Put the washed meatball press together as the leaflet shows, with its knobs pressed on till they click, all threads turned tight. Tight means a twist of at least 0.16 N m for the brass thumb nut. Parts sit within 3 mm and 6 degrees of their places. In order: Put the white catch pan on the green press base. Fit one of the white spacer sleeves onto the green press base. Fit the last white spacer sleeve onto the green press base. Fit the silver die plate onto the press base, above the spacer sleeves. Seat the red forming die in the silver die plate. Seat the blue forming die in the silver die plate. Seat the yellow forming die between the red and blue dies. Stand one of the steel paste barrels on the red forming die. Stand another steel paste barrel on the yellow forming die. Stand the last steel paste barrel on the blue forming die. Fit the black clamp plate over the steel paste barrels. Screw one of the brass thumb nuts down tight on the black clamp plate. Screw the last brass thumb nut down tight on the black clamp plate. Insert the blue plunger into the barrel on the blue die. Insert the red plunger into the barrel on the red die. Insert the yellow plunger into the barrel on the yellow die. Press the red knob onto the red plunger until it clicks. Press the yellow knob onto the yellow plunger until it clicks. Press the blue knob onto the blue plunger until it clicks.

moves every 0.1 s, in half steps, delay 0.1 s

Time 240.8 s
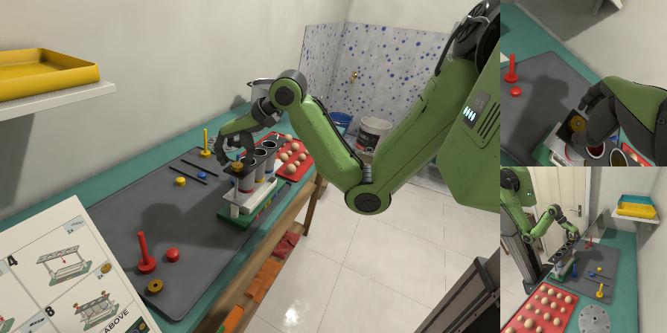C533 R497587387500600500407500538041t513516624i524572625m506572625r490540566e573587366

R477500459500480500500t504509500
R516500467t504511499
R552500483500500500500t501506499
R552498513499514502500t500499500
R535498540499526502500
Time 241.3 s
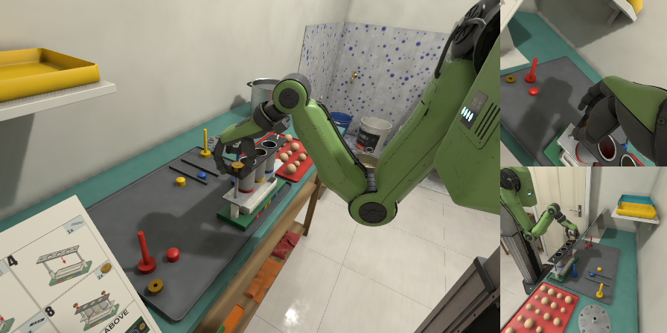C533 R500587380500600500404500529033t516524624i524572625m506572625r490540566e573588359

R526498553500530500500
R524498549501524498500m499493498
R515500528505506496500i498495500m500496499
R500500503508486496500i498494499m500499500
R488500486511474495500
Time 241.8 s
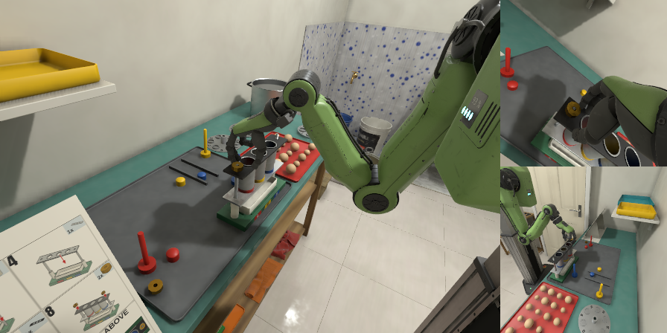C533 R505587389501600502409500543037t515521624i524575626m506572625r490540566e579588368

R481502482513470495500i499495499m500501500
R484502481513470495500
R487502483512472497500
R489500485511476498500i500495499
R491500489508482499500
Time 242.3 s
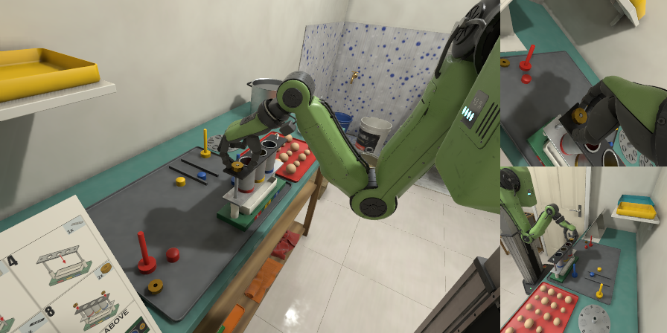C533 R501587386502599514401500517036t515521624i523572625m506572625r490540566e575588363

R493500493504490498500
Ri501500500
Ri501503501
hold
Rt500505500i500497500m500495500
R500500500i500495500
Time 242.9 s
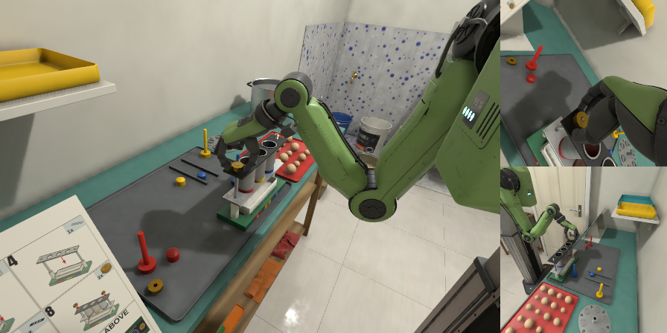C533 R500587385502599516401500513036t515521624i524571625m506572625r490540566e574588362

Rt500505500i500495500
Rt500504500i500496500m500495500
Rt499504500i500495500
Rt500501500i500499500m500499500
R500500500499502502500t501516495i499492498m500493497r500500498
R502500501493510503500t503530488i498486495m500486494r500500497
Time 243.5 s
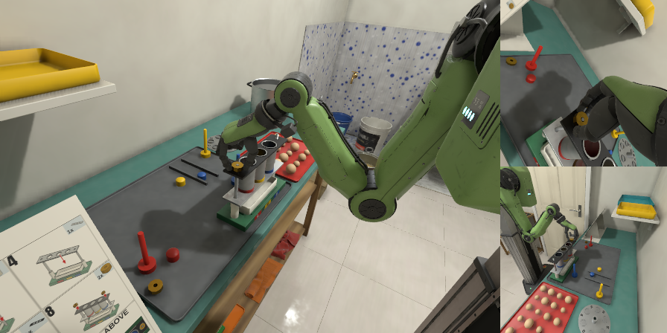C533 R500587385502599516401500513024t515527625i524565626m506567626r490540566e574588362

R500500503488520503500t504538483i497482493m499482492
R500500503486524502500t504535484i497482493r500500497
R500498503485524504500t505536484i496480493m499481492r500500497
R499498504485524504500
R499500504485524504500r500500497
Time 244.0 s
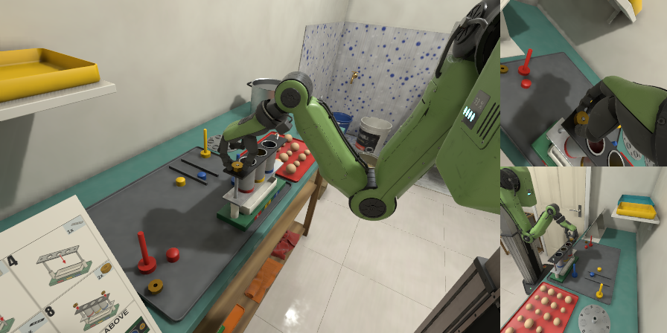C533 R500587385501600506404500528020t513530624i524564625m505565625r490540562e575588363

R501500506487524505500
R503500507485526507500t509537483i497482493r500501497
R503500507485526507500
R504500505487526508500
R504500505486526510500t511536483r500501498
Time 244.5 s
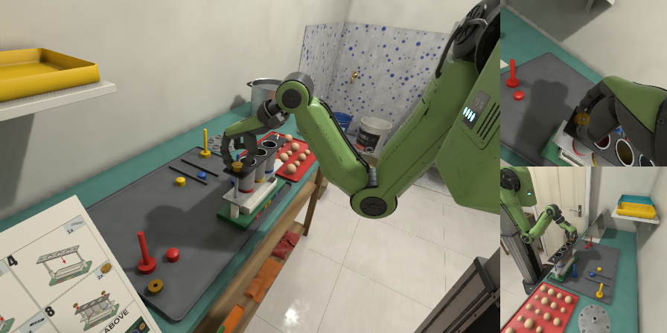C533 R500587385496600493412500548020t511530624i524563625m505565625r490541558e576588365

R504500505487522508500
R502500504492514504500
Rt513536483i496481492r500501499
hold
hold
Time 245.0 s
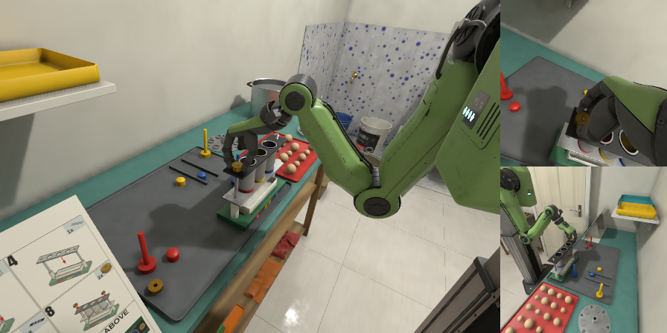C533 R500587385490599486420500560019t510530623i524563625m505566625r490542556e579589365

hold
Rt514537483
hold
hold
hold
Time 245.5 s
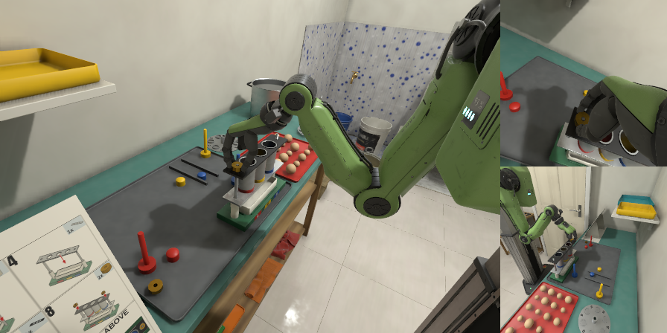C533 R500587385490599486420500560020t512530624i524564625m505565625r490543555e579589365

hold
hold
Rt514537483i497480492
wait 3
Rt511529488i497484494m500486494
Rt504510497i499495498m500495498
Rt500499500i500501500m500501500
Rt500498500i499502500m500502500
Rt500497500i499503500m500503500
Rt500497500i500504500m500504500
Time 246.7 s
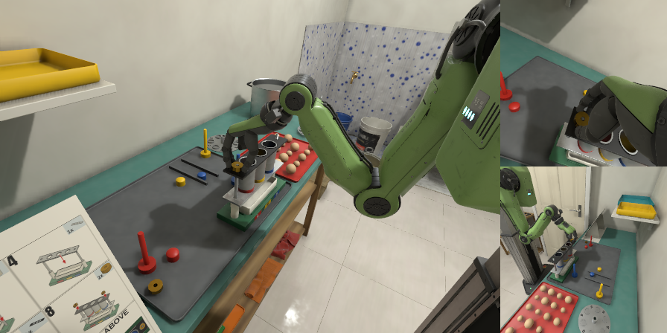C533 R500587385490599486420500560025t512527624i525566626m505567625r490543555e579589366

Rt502492500i500507499m500507500r500498505
Rt502494500m501504500r500499505
Rt502497500i499503500m501501500r500499505
Rr500499506
hold
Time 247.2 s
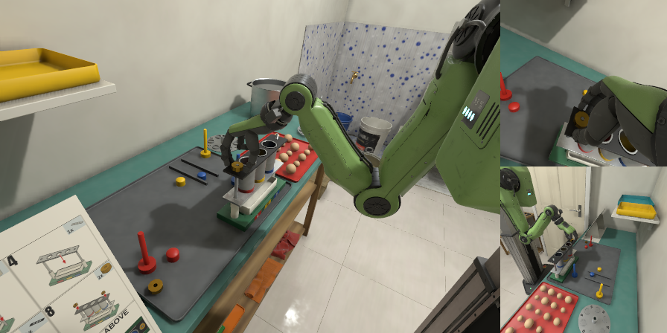C533 R500587385490599486420500560037t514521624i524573625m506573625r490542561e579589366

Rr500499504
R500500500502498501500
R500500500506492499500r500500501
R500500497510484497500
R499500494512478494500
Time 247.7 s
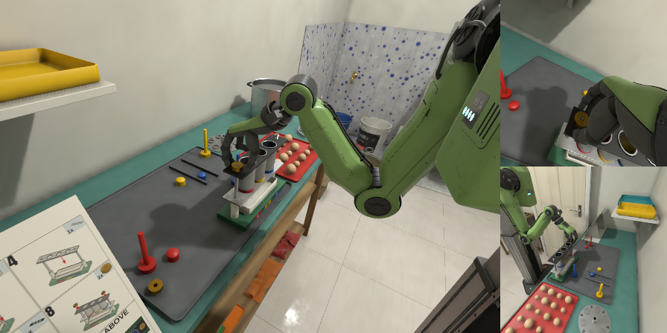C533 R500588385491599489417499556036t514521624i524572625m506572625r490540566e579589365

R499500494516474492500
R500500497517472493500
R500500497517470493500
R498500496517470493500
R498500496517472493500
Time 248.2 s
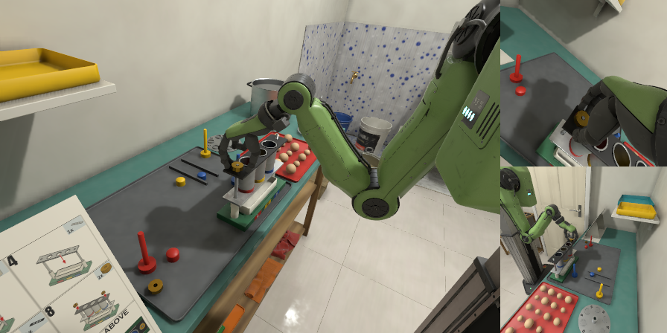C533 R501588385499600502407498536036t514521624i524572625m506572625r490540566e577588364

R497500498516474494500
R498500499513478495500
R498498499511480495500
R498498499510484497500
R498500499507490497500
